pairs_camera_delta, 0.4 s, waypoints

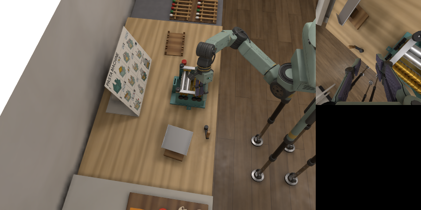R 223 -53 1445, 3 80 60, -43 -54 72, 40. Base. Camera 1387, -2 -53 -85

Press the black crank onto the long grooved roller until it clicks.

position x=+23 y=+47 z=+22 rotation rx=-5.1 ry=-25.1 rz=-17.8 | base forward=+0 left=+0 turn_left=+0.0
